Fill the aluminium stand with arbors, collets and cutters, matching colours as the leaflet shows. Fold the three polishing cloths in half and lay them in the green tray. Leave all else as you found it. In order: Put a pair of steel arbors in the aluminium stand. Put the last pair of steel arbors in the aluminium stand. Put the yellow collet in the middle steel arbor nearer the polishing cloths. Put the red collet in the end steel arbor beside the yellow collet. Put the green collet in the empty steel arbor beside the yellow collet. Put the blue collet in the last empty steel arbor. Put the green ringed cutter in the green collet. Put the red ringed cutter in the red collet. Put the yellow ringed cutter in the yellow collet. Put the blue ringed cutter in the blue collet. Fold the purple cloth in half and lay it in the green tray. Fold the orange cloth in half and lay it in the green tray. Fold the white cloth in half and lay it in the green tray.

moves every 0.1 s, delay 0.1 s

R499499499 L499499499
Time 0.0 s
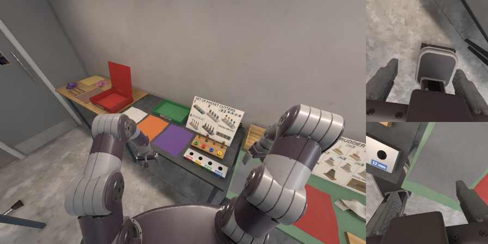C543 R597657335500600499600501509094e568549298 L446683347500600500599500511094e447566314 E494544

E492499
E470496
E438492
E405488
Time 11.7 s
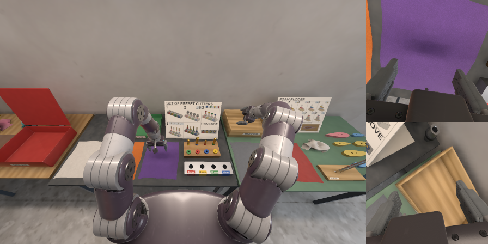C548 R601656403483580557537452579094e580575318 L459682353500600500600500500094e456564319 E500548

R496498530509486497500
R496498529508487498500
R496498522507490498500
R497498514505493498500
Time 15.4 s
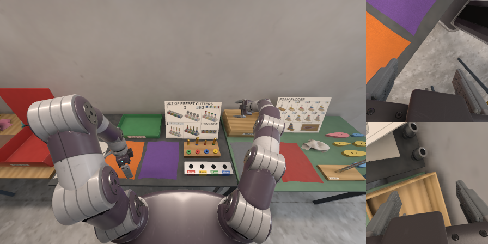C548 R599655421471572563513438577094e583593326 L427662312503597476541477412094e437546296 E500548

L483489480496516498500
L486492484497512499500
L490495489498508500500
L495497494
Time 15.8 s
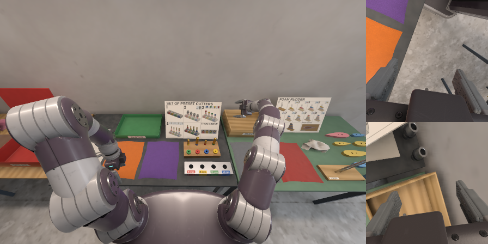C548 R599655421471572563513438577094e583593327 L420658305501596472522472406094e436544291 E500548

L498498498499501500500
hold
hold
hold
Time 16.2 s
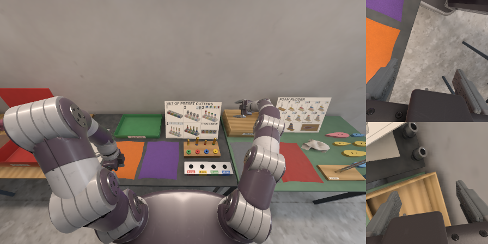C548 R599655421471572563513438577094e583593327 L420657304500596471520471406094e436543290 E500548

hold
L499499498
hold
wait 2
R498500492497503501464 L502501509502498499464
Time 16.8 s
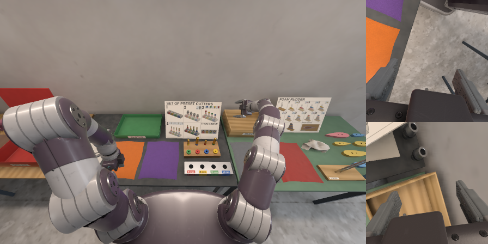C548 R599655421471572563513438577094e583593327 L419657304500596471520471406094e436543290 E500548

R498502485494506502500 L505503521504495498500
R497504479492508503500 L508505532506492497500
R496506475490509504500 L510506539508489496500
R496506473489510504500 L510506542509488496500
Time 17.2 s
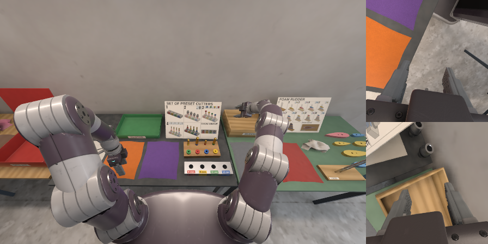C548 R598657414474576559523445581058e582587325 L422659315505597477527476407058e435545293 E500548

R496506473488510504500 L510506542509489496500
R496506472488511504500 L511505543509489495500
R495507472488511504500 L511505543509489495500
R495507472489510504500 L510505543509489496500
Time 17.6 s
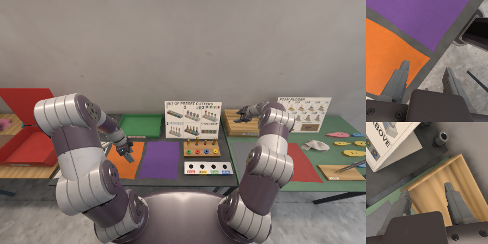C548 R596660403478584550539461583058e580579321 L427661333514598490541485410058e434549300 E500548

R496506473489510504500 L510505543510488496500
R496506472488510504500 L510505543510488495500
R495506472488510504500 L510505543509489495500
R495506472488511504500 L509505543509489496500
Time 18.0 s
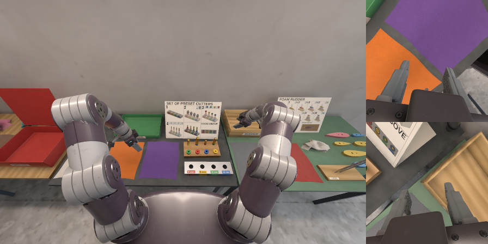C548 R594663392479590539553477581058e578574318 L432664351521598505555492417058e434554307 E500548

R496506472488511504500 L510504543510488496500
R496506472489510504500 L510504543510488495500
R496505473489510503500 L509504541509489496500
R496504479491508503500 L507503531507492497500
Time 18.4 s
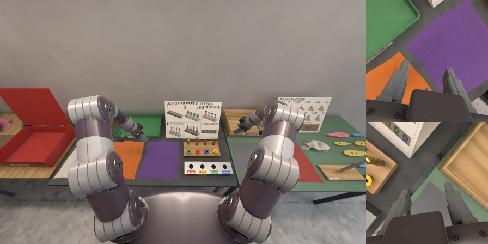C548 R593666380479594528567493574058e577570316 L436667370524595520568498427058e435559314 E500548

R497503486494505502500 L504501521505494498500
R499501492497502501500 L502499510503497498500
L501499503502499499500
hold
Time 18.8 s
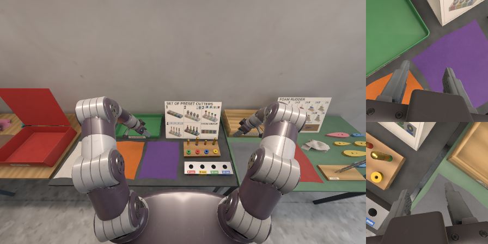C548 R592667375478595522572500570058e577569315 L438667378526593527573500432058e435563317 E500548

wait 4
R500499499
hold
hold
B503500500
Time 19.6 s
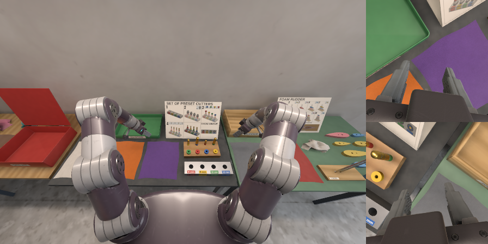C548 R592667375478595522572500570058e577569315 L438667378525593527573500432058e435563317 E500548

B511500500
R500499501 B522500500
B533500500
B543500499
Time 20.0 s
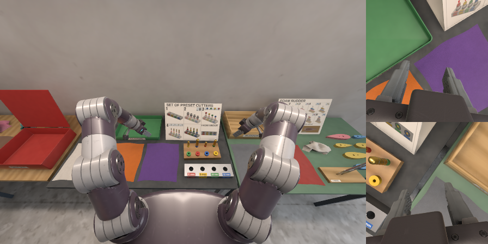C548 R592667377478595523572500570058e577569316 L438667379525593528573500432058e435563318 E500548

B551500499
B556500500
B558500500
B558500499
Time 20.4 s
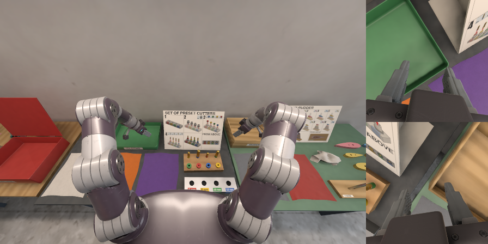C548 R592667376478595522572500570058e577569312 L438667378525593527573500432058e435563314 E500548

B555500499
B550500500
B542500500
B533500500
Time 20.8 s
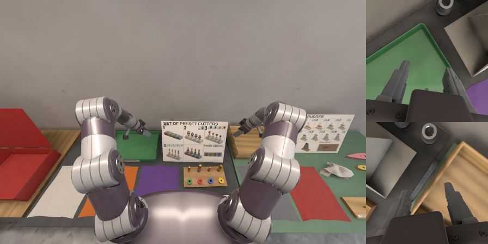C548 R592667375478595522572500570058e577569312 L438668377525593527573500432058e435563314 E500548

B521500500
B509500500
hold
hold
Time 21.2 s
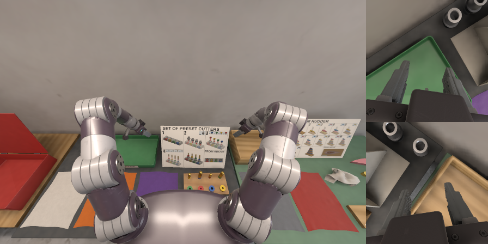C548 R592667374478595522572500570058e577568313 L438667377525593527573500432058e435563315 E500548

hold
hold
R496504505500500500491 L506505505500502499491
R492507507501500501500 L514508506501504499500
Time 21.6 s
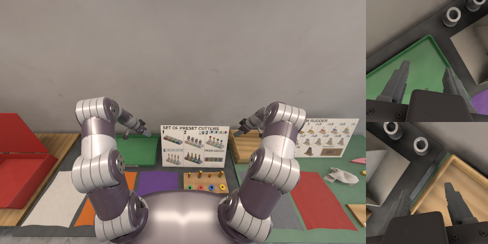C548 R592667376478595522572500570058e577569315 L438667378526593527573500431056e435563317 E500548

R488511509 L521511509502505499500
R487514511502500502500 L524513511502506498500
R486515513502500502500 L526515512502506497500
R485515514502500502500 L527516513502507497500
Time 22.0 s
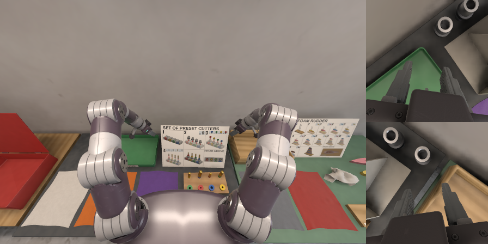C548 R587673380476594523572501570049e576573319 L447673383530592526567500426049e438568322 E500548

R485515514502500501500 L527516513502507498500
R485515514503500501500 L527515512503507498500
R485515513503500502500 L527514512503507497500
R486515512502500502500 L525514512502506497500
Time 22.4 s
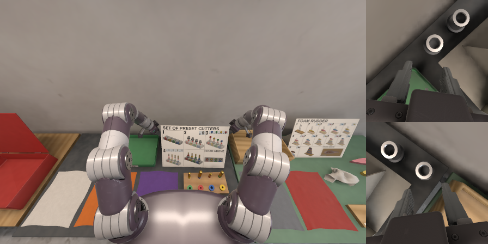C548 R581680387474593526571500570049e574579323 L459680388535590526559500419049e443576327 E500548

R489511509 L520511509502505498500
R493507506501500501500 L513507506502503499500
R496502502 L506502502501502499500
hold
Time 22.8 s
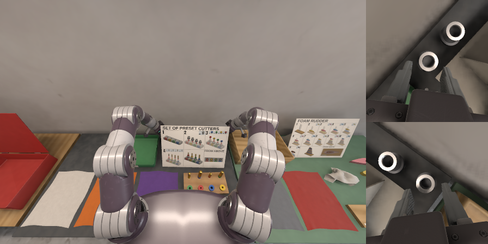C548 R577685391473592527571501570049e573585326 L467685392539589525554500416049e446583330 E500548

hold
hold
L500500500
R499501500 L501501500
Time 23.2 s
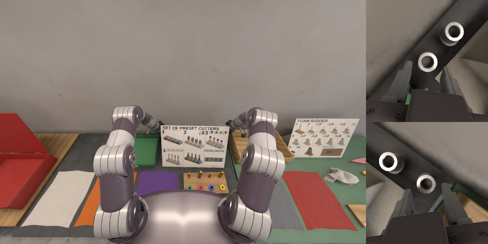C548 R577685391473592527571500570049e573585326 L467685392540588524553500415049e446583331 E500548

R498503501 L501503500
R498505501 L502504500
R498504500 L502504500
R498504500 L502503500501499500500
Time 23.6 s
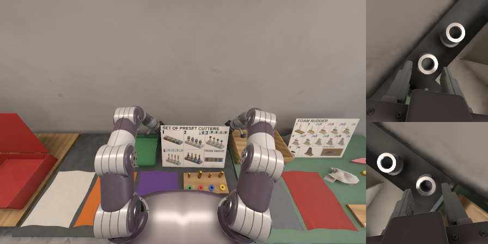C548 R576686391473592527571501570049e573587327 L468686393540588524553500415049e447585331 E500548

R498504500 L502503500
R498504500 L502503500
R498504500501501500500 L502504500
R498504500 L502504501
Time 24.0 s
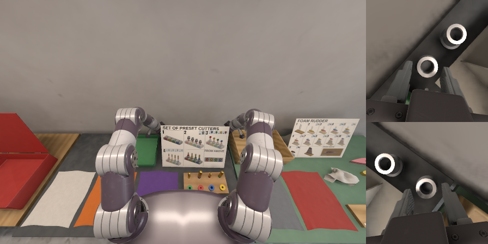C548 R575689392473592527571500570049e572588328 L469688393539588525554500416049e447586332 E500548

R498504500 L502503500
R498504500 L501503500
R498504500 L501504500
R497505500 L502504500
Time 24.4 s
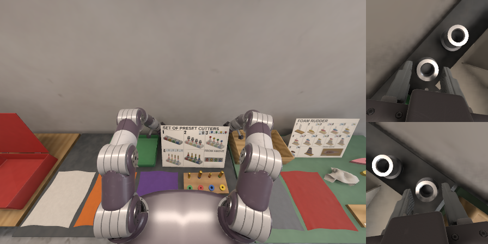C548 R575691392473592528572500570049e572590328 L470690394539588525554500416049e448588333 E500548

R497505501 L502503500
R498504501 L502503500
R498504500 L502503500
R498504500 L502503500
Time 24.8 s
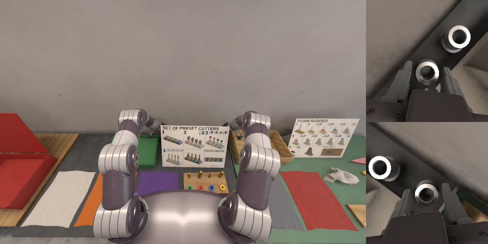C548 R574693393473592528572500570049e572592329 L471692394539588525554500416049e449590333 E500548

R498503500 L502503500
hold
hold
hold
R499499499500500500460 L499499499500500500460
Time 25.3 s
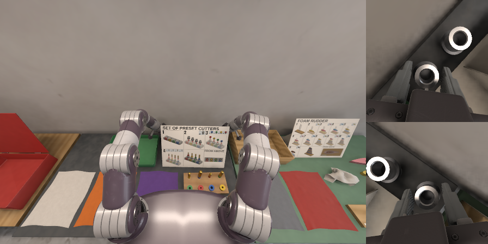C548 R573695393473592528572500570049e572593329 L472693395539588525554500416049e449591334 E500548

R499499499500500500460 L499499499500500500460
R500499499500500500490 L500499499501500500460
R500499499500500500490 L500499499501500500490
R500499499500500500490 L500499499500500500490
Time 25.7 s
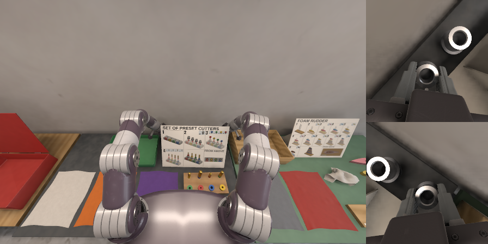C548 R573695393473592528572500570036e572594330 L471693395540588526554500416035e449591334 E500548

L499499499500500500490
hold
hold
L500499499500500500500
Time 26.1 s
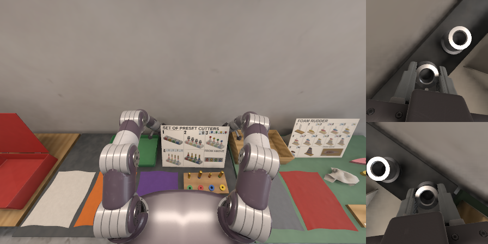C548 R574695393472592528572500570036e572594330 L471693395540588526554500416035e449591334 E500548

hold
hold
R499494499 L500494499
R500488499 L499488499
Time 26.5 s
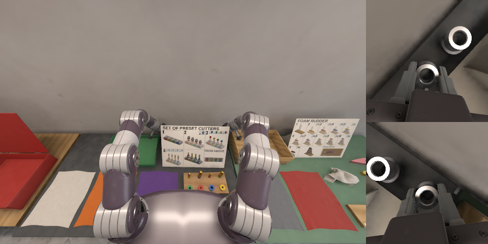C548 R574695393472592528572500570036e572594330 L472693395540588525554500416035e449591334 E500548

R501482498 L496482498
R503479495 L493480495
R505478493 L489480492
R507479492 L486482490
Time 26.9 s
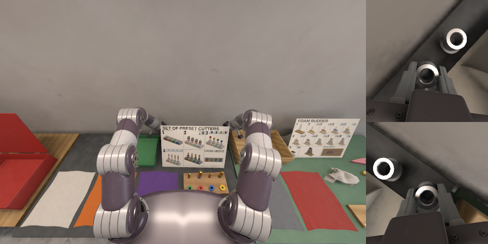C548 R574689392473592528572500570036e571589328 L470688394540588526554500416035e448586331 E500548

R508481492 L485484491
R508481492 L485484491
R508481492 L485484491
R508481492 L485484490
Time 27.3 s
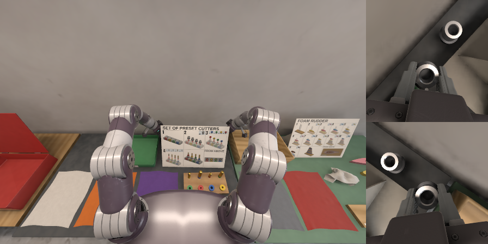C548 R577681390473592528572500570036e573582325 L464681390540588526554500416035e445580328 E500548

R508483490 L485486489
R508484488 L485487488
R507486486 L485488488
R508487486 L485489487
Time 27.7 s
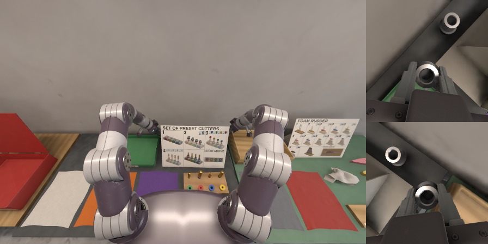C548 R581675386473592528572500570036e574577321 L458676386540588526554500416035e441574325 E500548

R508488484 L485490486
R508488483 L484491485
R508489483 L484491485
R507489484 L485491486
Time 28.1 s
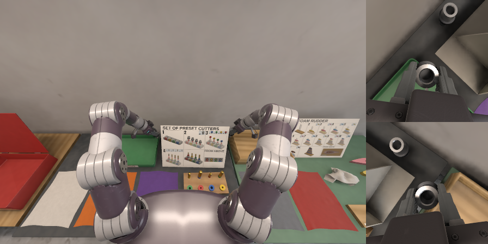C548 R585670380473592528572500569036e576572316 L452672381540588526554500416035e438570321 E500548

R506491487 L488493488
R504493491 L492495492
R502496495 L496497496
hold
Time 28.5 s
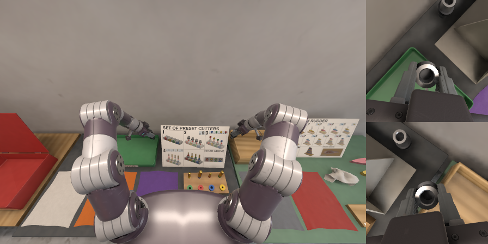C548 R587667375473592528572500570036e577568313 L447670377540588526554500416035e435567318 E500548

hold
hold
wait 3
R499497498 L500497498
hold
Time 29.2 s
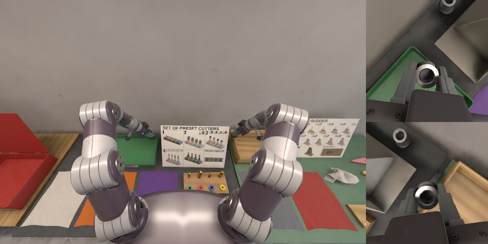C548 R587667375473592528572500570036e577568313 L446670376540588525554500416035e435567318 E500548

R500498498
R500498498
hold
B497500500
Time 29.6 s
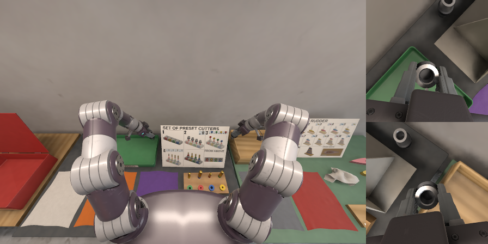C548 R587667374473592528572500570036e577568313 L447669376540588525554500416035e435567317 E500548

B488500500
B475500500
B462500500
B452500500
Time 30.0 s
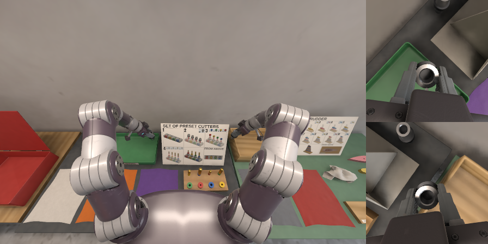C548 R587668373473592527572501570036e577567312 L447670374540588525554500416035e435566316 E500548

B443500500
B438500500
B437500500
B437500500
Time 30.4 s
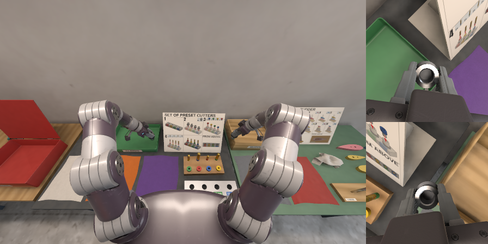C548 R587667374473592528572500570036e577567316 L446669376540588526554500416035e435566321 E500548

B442500500
B449500500
B458500501
B469500501
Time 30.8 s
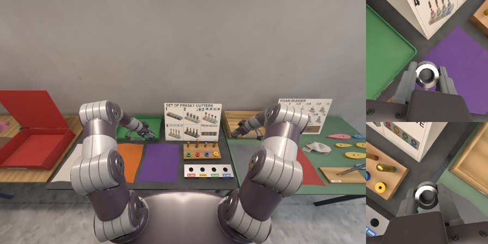C548 R587667375473592528572500570036e577568317 L447669377540588526554500416035e435567321 E500548

B483500500
hold
hold
hold
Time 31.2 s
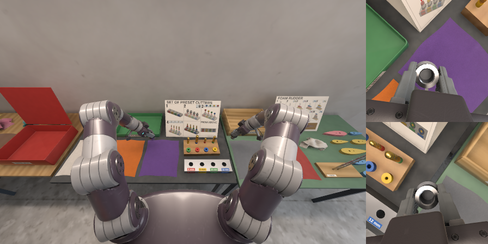C548 R587667375473592528572500570036e577568314 L447669377540588526554500416035e435567319 E500548

hold
hold
hold
hold
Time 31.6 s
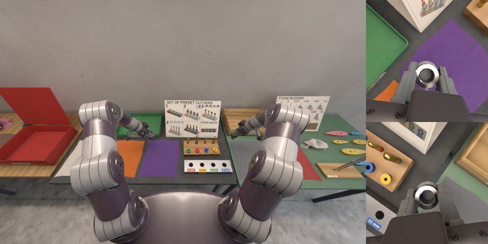C548 R587667374473592528572500570036e577568313 L446669376540588526554500416035e435567317 E500548

L499499500
hold
hold
R494498490
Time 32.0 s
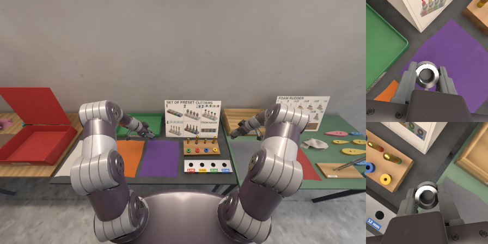C548 R587667374473592528572500570036e577568313 L446669376540588525554500416035e435567317 E500548

R487500482
R480501476
R476502472
R475502470
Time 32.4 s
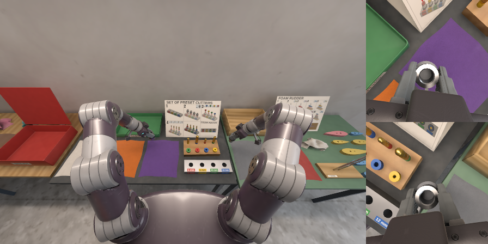C548 R581668367473592528572500569036e574565310 L446669376540588525554500416035e435567317 E500548

R475502469
R475502469
R475503469
R474503470
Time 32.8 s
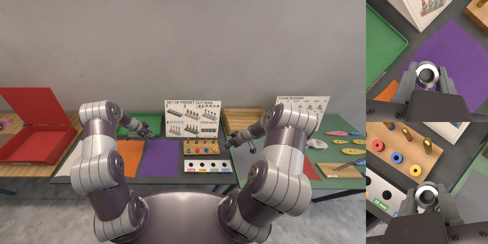C548 R570670355473592528572500569036e569560304 L446669376540588525554500416035e435567318 E500548

R474503470
R475503470
R475505471
R474510474500499501500
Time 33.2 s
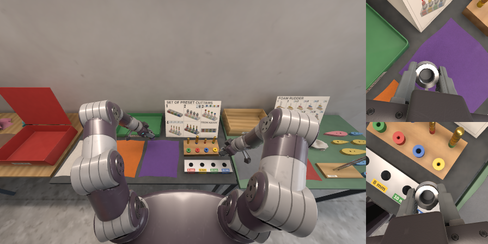C548 R560672343473592528572500569036e563557297 L446669376540588525554500416035e435567318 E500548

R475514478
R481512484
R488508489
R494503494
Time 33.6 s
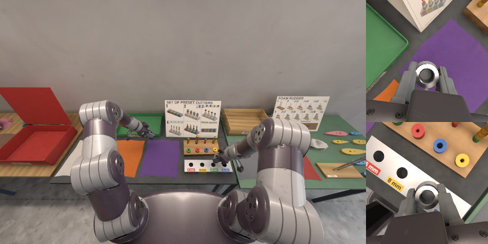C548 R550678335472592528572500570036e558561292 L447669376540588525554500416035e435567318 E500548

hold
hold
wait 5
R501502499
R500505498
